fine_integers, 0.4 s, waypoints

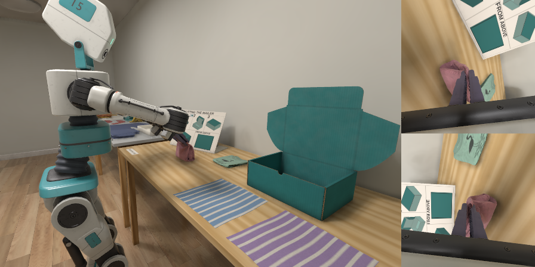R 544 -16 117, 72 17 -67, -66 -16 -74, 8. L 539 85 118, 72 -15 -67, 66 -13 74, 7. Base. Camera -3 -1043 405, 52 83 -20, 85 -53 0
54385,-1556,11712,-18921,14885,-6556,792,53857,8522,11828,18635,15304,6726,740,0,0,0

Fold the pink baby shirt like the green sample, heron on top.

49697,-1705,4202,-19464,15440,-5842,642,49226,8442,4355,19156,15864,5983,668,10,0,0
